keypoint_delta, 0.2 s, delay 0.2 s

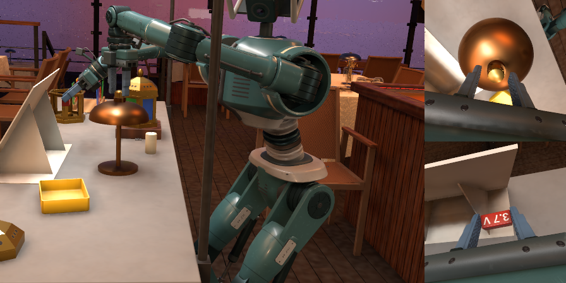R -468 309 1729, -73 67 -14, -20 0 98, 51. L -256 243 1511, 1 100 0, 76 -1 -65, 48. Base. Camera 485, 2 24 97, 100 -6 0

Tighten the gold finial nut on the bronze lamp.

R500500500498500510502500490 L501500500514500557483499444 B500500500
